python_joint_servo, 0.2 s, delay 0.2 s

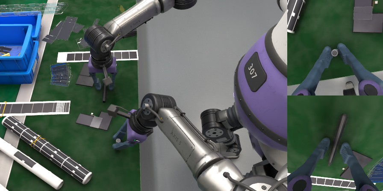R joints 79 1 -92 39 -95 80 -52, 633 -67 765, 0 0 -100, 100 0 0, 27. L joints 81 35 -102 98 50 -64 77, 578 160 774, 50 0 -87, 0 -100 0, 13. Torso joints 154. Camera 546 536 1504, -5 -60 -80, -100 3 4
right.servo_j([1.386, 0.024, -1.609, 0.684, -1.654, 1.399, -0.899])
right.gripper.move(0.027)
left.servo_j([1.418, 0.606, -1.779, 1.711, 0.869, -1.122, 1.336])
left.gripper.move(0.013)
torso.move(0.154)

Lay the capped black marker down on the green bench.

right.servo_j([1.382, 0.023, -1.610, 0.679, -1.655, 1.396, -0.902])
right.gripper.move(0.010)
left.gripper.move(0.010)
